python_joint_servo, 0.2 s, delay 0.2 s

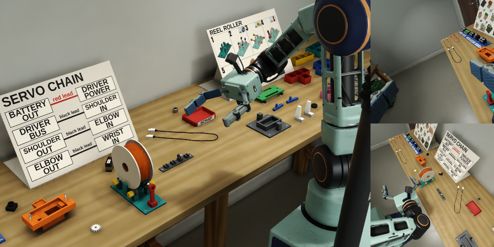R joints 33 11 8 126 61 93 52, 364 116 325, 1 96 -27, 98 -7 -21, 138. Torso joints 361. Camera -405 972 995, 60 -61 -51, -71 -70 0
arm.servo_j([0.572, 0.193, 0.148, 2.203, 1.067, 1.622, 0.902])
arm.gripper.move(0.138)
torso.move(0.361)

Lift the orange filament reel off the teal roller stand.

arm.servo_j([0.561, 0.191, 0.152, 2.204, 1.079, 1.595, 0.916])
